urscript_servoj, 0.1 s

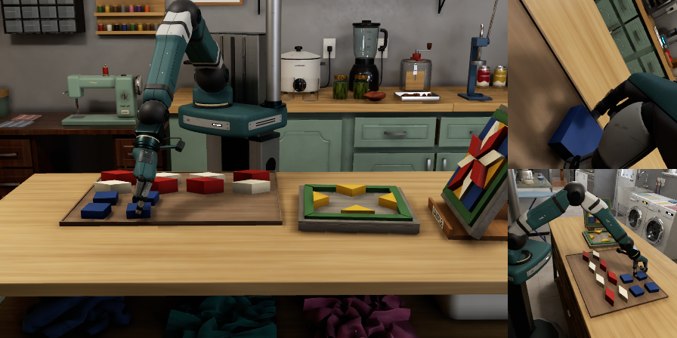R joints -26 48 90 2 -24, 655 293 33, 19 -18 -97, 71 71 1, 36, tips 15 11 125, 15 80 126, 6 44 69. Torso joints 653. Base. Camera 1538 1348 506, -76 -60 -27, -62 79 -1
servoj([-0.4577, 0.8360, 1.5725, 0.0383, -0.4162])
rq_move(160)
set_thumb([0.015, 0.011, 0.125])
set_index([0.015, 0.080, 0.126])
set_middle([0.006, 0.044, 0.069])
set_torso([0.653])
set_base([0.000, 0.000, 0.0000])

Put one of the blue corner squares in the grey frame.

servoj([-0.4467, 0.8384, 1.5581, 0.0696, -0.2505])
rq_move(199)
set_thumb([0.015, 0.014, 0.124])
set_index([0.016, 0.077, 0.125])
set_middle([0.006, 0.044, 0.070])
set_base([0.000, 0.000, 0.0001])
